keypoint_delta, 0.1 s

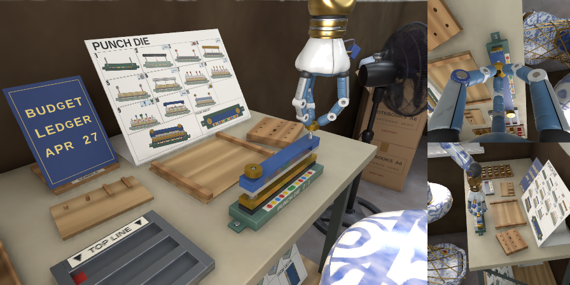R 193 197 500, 0 100 0, 5 0 -100, 13, tips 0 -13 145, 14 7 145, -13 7 145. Base. Camera 1126, -1 44 90, 100 2 0

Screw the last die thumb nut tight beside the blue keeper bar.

R501502500499499488498499514t500505498i492496496m508496496 B500500500
